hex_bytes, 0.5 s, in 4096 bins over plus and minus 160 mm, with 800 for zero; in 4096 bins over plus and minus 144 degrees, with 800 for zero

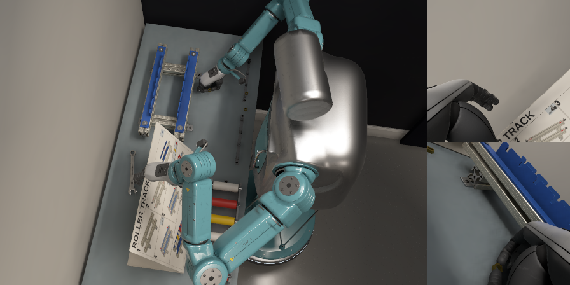R 49 1590 961, 0 100 0, -97 0 -24, 2, tips 18 34 106, 18 59 106, 6 43 73. L -97 1223 439, 0 100 0, 99 0 -14, 96, tips 15 12 123, 21 -106 124, 4 -106 125. Base. Camera 2365, 4 91 42, 100 -4 0

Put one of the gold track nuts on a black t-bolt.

7F680A748800800800FFF7FB81E7F58027E77FE8018027CC800800800800800800000800800800800800800800800800800800800
